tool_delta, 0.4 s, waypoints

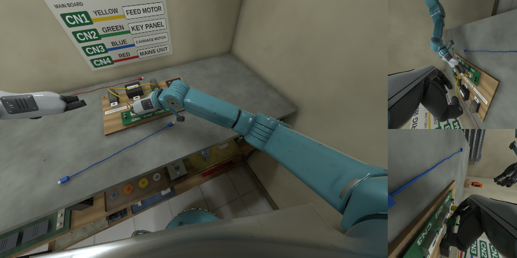R -209 403 391, -35 63 69, -91 -4 -42, 7, tips 16 31 107, 18 61 109, 7 45 62. L -356 278 266, -23 71 67, -95 0 -32, 12, tips 17 -28 106, 17 -66 108, 6 -44 74. Base. Camera 1250, 0 83 56, 100 0 0

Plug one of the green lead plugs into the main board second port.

R504501501500500505493t500509495i502488493m500499501 L500500500500500500501t500500500i500500500m500500500 B501500500
